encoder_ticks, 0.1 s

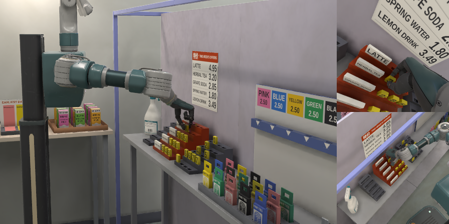R joints 84 22 -98 108 35 -76 87, 546 80 123, 15 2 -99, 97 17 15, 5, tips 15 32 124, 16 59 125, 6 45 62, -10 43 56, -22 41 51. Torso joints 619. Base. Camera 218 -1996 519, 12 98 -16, 99 -12 0
3003,2293,937,3278,2449,1182,3033,5,15,32,124,16,59,125,6,45,62,-10,43,56,-22,41,51,619,0,0,2048

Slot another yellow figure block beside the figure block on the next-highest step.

3000,2295,936,3286,2432,1180,3043,8,15,31,124,15,62,125,6,45,64,-10,42,58,-21,41,52,619,0,0,2048
